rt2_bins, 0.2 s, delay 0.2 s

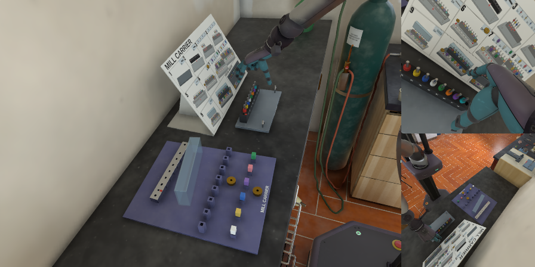R 590 -273 92, 1 1 -100, 100 4 1, 96, tips 15 -12 123, 24 104 125, 6 106 125, -10 40 66, -21 39 60. Base. Camera 339 593 673, 38 -63 -68, -90 -41 -13

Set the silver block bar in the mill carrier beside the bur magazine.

0 131 147 140 128 128 128 59 128 138 129 128 119 128 128 119 128 128 128 128 128 128 128 128 128 128
